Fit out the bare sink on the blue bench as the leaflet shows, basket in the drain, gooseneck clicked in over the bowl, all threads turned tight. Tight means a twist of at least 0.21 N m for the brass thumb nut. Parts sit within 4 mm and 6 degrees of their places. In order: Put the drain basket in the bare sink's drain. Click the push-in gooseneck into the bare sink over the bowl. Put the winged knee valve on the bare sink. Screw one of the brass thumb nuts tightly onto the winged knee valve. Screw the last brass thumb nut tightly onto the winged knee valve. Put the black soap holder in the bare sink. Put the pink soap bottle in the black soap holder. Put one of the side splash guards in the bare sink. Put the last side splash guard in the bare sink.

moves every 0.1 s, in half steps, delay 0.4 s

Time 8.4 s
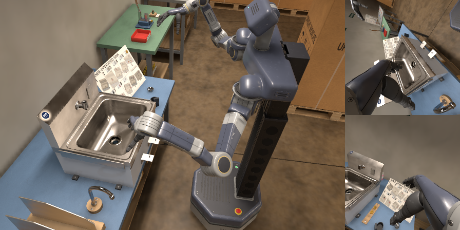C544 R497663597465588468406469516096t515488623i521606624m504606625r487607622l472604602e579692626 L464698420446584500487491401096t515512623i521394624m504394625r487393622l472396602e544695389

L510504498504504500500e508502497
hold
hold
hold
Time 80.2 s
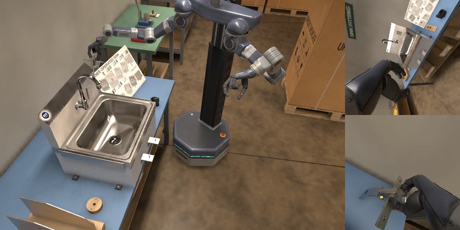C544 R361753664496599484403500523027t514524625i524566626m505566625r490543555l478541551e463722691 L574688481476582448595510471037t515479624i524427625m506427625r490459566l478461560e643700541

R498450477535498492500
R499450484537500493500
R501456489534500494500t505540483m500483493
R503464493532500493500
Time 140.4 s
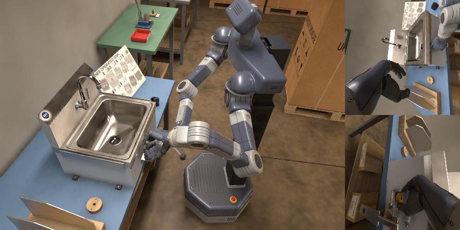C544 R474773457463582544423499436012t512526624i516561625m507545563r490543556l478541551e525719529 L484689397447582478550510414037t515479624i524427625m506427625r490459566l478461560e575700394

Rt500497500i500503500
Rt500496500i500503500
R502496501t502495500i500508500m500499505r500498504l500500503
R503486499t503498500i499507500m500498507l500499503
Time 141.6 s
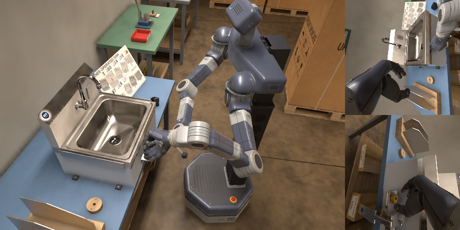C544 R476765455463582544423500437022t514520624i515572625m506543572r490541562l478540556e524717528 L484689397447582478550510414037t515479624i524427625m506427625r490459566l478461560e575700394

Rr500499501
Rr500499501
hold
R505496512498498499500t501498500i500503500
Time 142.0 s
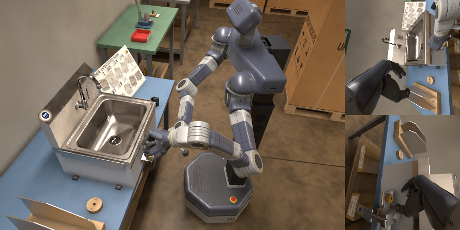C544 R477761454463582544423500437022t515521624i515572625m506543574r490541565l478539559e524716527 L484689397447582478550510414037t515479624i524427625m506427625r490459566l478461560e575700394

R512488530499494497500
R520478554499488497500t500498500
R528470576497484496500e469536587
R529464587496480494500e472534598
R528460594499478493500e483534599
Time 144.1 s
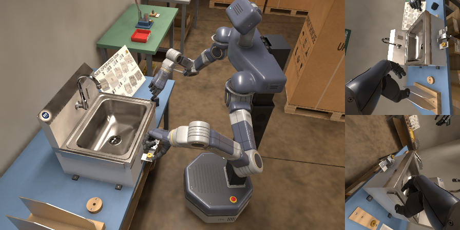C544 R477732537451587507485499401025t515519624i515575625m506543574r490540566l479540559e535735606 L484689397447582478550510414037t515479624i524427625m506427625r490459566l478461560e575700394

R443578544502478505500
R446584534499480506500
R450588525499484506500e487498494
R454590518502486505500
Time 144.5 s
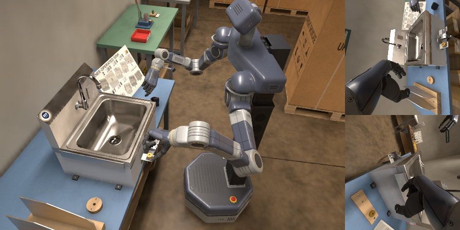C544 R464743552448586496506498400025t515519624i515575625m506543574r490540566l479540559e544736611 L484689397447582478550510414037t515479624i524427625m506427625r490459566l478461560e575700394

R457588515502486505500
R463580511500488504500
R471566508500490504500
R479548507500494504500
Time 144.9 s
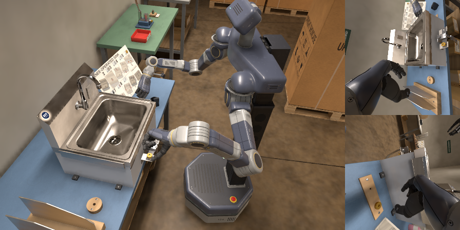C544 R452762559447584488520499402025t515519624i515575625m506543574r490540566l479540559e542736610 L484689397447582478550510414037t515479624i524427625m506427625r490459566l478461560e575700394

R488528505501496503500
R496510503
hold
R502498501
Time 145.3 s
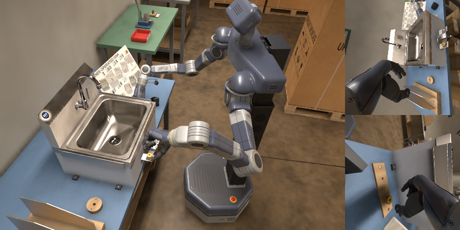C544 R443779561446582483529499404025t515519624i515575625m506543574r490540566l479540559e536735606 L484689397447582478550510414037t515479624i524427625m506427625r490459566l478461560e575700394

hold
R499506502
R496518500
R494526499
R495530497
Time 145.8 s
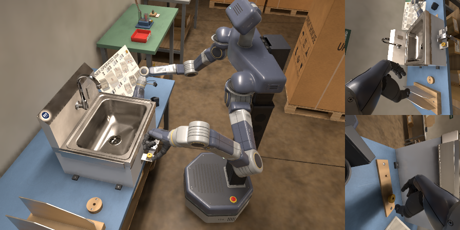C544 R442782561445582483530500405025t515519624i515575625m506543574r490540566l479540559e534735605 L484689397447582478550510414037t515479624i524427625m506427625r490459566l478461560e575700394

R496528498
R497522501
R499514502
R500506500
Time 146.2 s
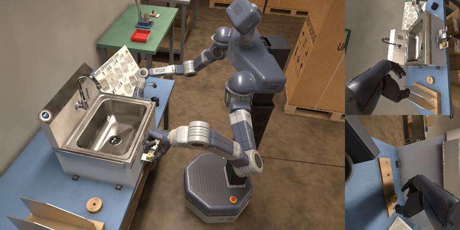C544 R441785561445582483530500405025t515519624i515575625m506543574r490540566l479540559e533735604 L484689397447582478550510414037t515479624i524427625m506427625r490459566l478461560e575700394

hold
hold
Rt500505500i500496500
hold
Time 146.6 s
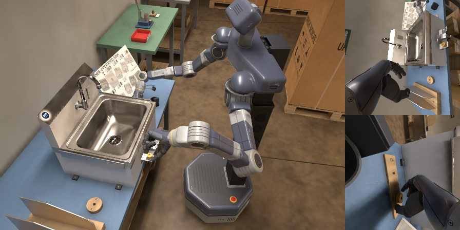C544 R440791560445582483530500405025t515519624i515575625m506543574r490540566l479540559e531735602 L484689397447582478550510414037t515479624i524427625m506427625r490459566l478461560e575700394

Rt500505500i500496500
Rt500504500i499496500
Rt500504500i499496500
Ri500495500
Rt500499500i500495500
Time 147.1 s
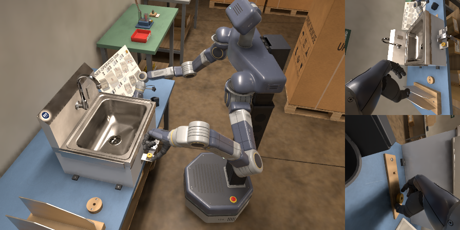C544 R440791560445582483530500404021t515522624i515573625m506543574r490540566l479540559e531735602 L484689397447582478550510414037t515479624i524427625m506427625r490459566l478461560e575700394

Rt500498500i500495500
Ri500495500
Ri500494500
Rt500501500i500498500
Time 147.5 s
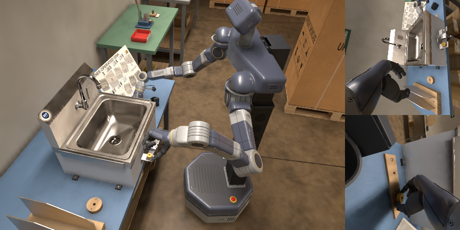C544 R440791560445582483530500404015t515525624i515568625m506543574r490540566l479540559e531735602 L484689397447582478550510414037t515479624i524427625m506427625r490459566l478461560e575700394

Rt501508499i501494498m500500499r500500499
Rt501515497i502488496m500500497r500500497l500500497
Rt502519495i503484494
Rm500500497r500500497l501500497
Rt502518495i503483494m500500497r500500497l501501498
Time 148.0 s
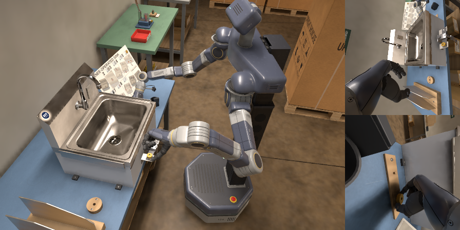C544 R440791560445582483530500405015t515522624i515563626m506543574r490540566l479540559e531735602 L484689397447582478550510414037t515479624i524427625m506427625r490459566l478461560e575700394

Rm500500497l501501498
Rm500500497r500500497l500500498
Rm500500497r500500497l500500498
R502488501
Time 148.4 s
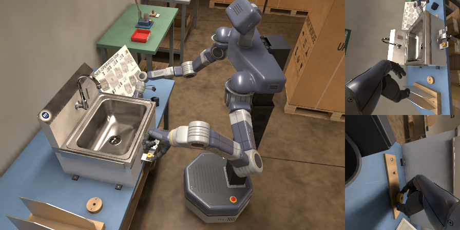C544 R440791560445582483530500404012t515525624i516562625m506543571r490540563l479540557e531735602 L484689397447582478550510414037t515479624i524427625m506427625r490459566l478461560e575700394

R504470502m500500497r500501497l500501498e500492513
R513460500
R530460497m500500497l500501498
R554466489
R577470484500498500500m500501498r500501499
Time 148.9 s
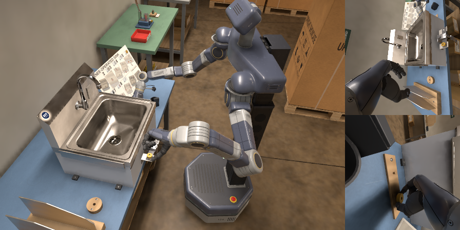C544 R440790560445582483530500404012t515525624i516562625m506543567r490540559l479540554e531735602 L484689397447582478550510414037t515479624i524427625m506427625r490459566l478461560e575700394

R592474480
R595476477e580536492
R594474470498498499500m500501500r500502499
R593472465
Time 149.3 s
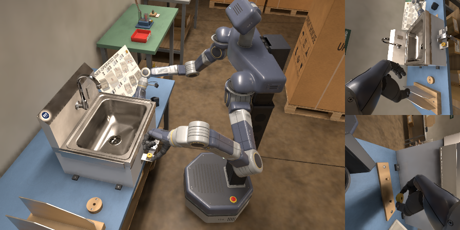C544 R446782559445582483530500404012t515525624i516562625m506543564r490541557l478541551e538737605 L484689397447582478550510414037t515479624i524427625m506427625r490459566l478461560e575700394

R590472457501498498500
R586472451501496498500
R577472442
R569472431
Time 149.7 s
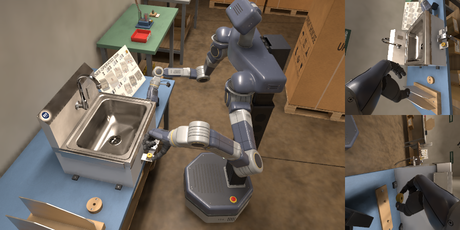C544 R467776553445582482531500405013t515525624i516562625m506545563r490542556l478542551e557746603 L484689397447582478550510414037t515479624i524427625m506427625r490459566l478461560e575700394

R558470422501496498500e527510435
R542470414e502502481
R527476413501496498500e468494542
R510480416500496500500e427484582
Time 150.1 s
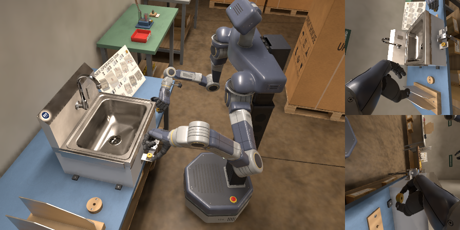C544 R485769542445582481532500405013t515525624i516562625m506545563r490543556l478542551e571752588 L484689397447582478550510414037t515479624i524427625m506427625r490459566l478461560e575700394

R497484419t503518495r499500500e401478570
R486486415497496501500e392474534
R477488411497496501500
R469492412497496501500
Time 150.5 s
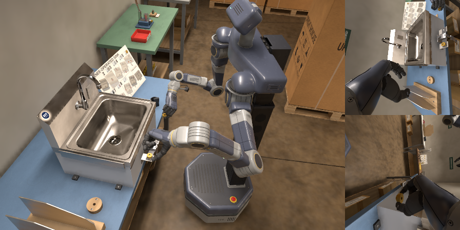C544 R494763522446582481534501406013t515525624i516562625m506545563r490543556l478542551e572753583 L484689396447582478550510414037t515479624i524427625m506427625r490459566l478461560e575700394

R464498418497496501500
R467506435497496501500
R473514456
R482520478497498501500
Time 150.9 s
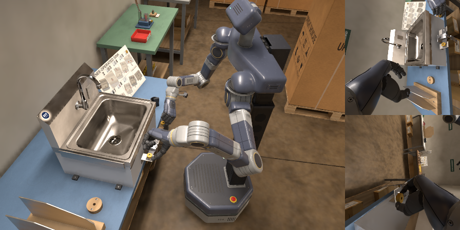C544 R491760503447582480536501407013t516525624i516562625m506545563r490543556l478542551e548747592 L484689397447582478550510414037t515479624i524427625m506427625r490459566l478461560e575700394

R489526495
R493526501
R496524503499500502500
R498514504
